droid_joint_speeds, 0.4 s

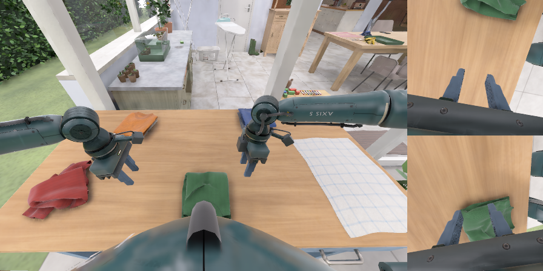R joints 96 40 -109 109 -81 74 -25, 393 -140 951, -15 7 -99, -99 -2 15, 45. L joints 88 67 -98 127 88 -74 -31, 355 222 964, 0 -17 -98, -100 -1 0, 38. Torso joints 444. Base. Head 0 45. Camera 111 0 1375, 71 0 -70, 0 -100 0

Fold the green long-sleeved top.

[-0.16, -0.76, 0.09, -0.73, 0.25, 0.23, 0.02, 0.54, -0.01, 0.00, 0.00, 0.00, -0.01, 0.01, 0.00, 0.66, 0.004, 0.000, 0.000, 0.000, 0.00, 0.00]
